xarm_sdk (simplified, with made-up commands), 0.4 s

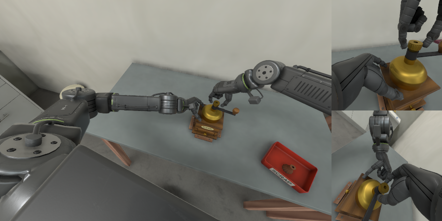R 524 -5 194, 0 -2 -100, 5 100 -2, 20, tips 13 17 105, 13 62 106, 5 36 63, -8 34 55, -18 33 50. L 516 45 109, 9 -67 -74, -99 -12 -1, 50, tips 18 3 105, 16 -82 106, 6 -37 60, -8 -34 54, -18 -33 49. Base. Camera 118 31 627, 53 25 -81, 43 -90 0
right.set_servo_cartesian([524.4, -5.3, 193.8, -179.1, 0.0, 177.2])
right.set_gripper_position(206)
right.move_thumb(13.0, 17.0, 104.5)
right.move_index(13.0, 61.9, 105.6)
right.move_middle(5.5, 36.5, 62.8)
right.move_ring(-8.4, 34.3, 55.3)
right.move_little(-18.0, 32.9, 49.8)
left.set_servo_cartesian([516.0, 45.1, 109.4, -179.3, -42.4, -83.4])
left.set_gripper_position(529)
left.move_thumb(18.2, 3.3, 104.9)
left.move_index(15.9, -82.0, 105.8)
left.move_middle(5.5, -37.0, 60.5)
left.move_ring(-8.0, -34.0, 54.0)
left.move_little(-18.2, -32.7, 49.1)
base.move(0.0, 0.0, 0.0)

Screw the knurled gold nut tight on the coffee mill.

right.set_servo_cartesian([524.0, -3.4, 194.1, -179.9, 0.1, 203.1])
right.set_gripper_position(0)
right.move_thumb(12.6, 25.6, 104.7)
right.move_index(12.8, 51.3, 105.8)
right.move_middle(5.6, 36.5, 62.3)
right.move_ring(-8.4, 33.8, 56.0)
right.move_little(-17.5, 33.1, 48.9)
left.set_servo_cartesian([516.0, 46.2, 103.9, -179.9, -41.9, -83.1])
left.set_gripper_position(537)
left.move_thumb(13.0, 3.7, 104.7)
left.move_index(12.6, -82.7, 105.4)
left.move_middle(5.6, -37.0, 59.8)
left.move_ring(-8.0, -34.1, 53.7)
left.move_little(-18.0, -32.7, 49.2)
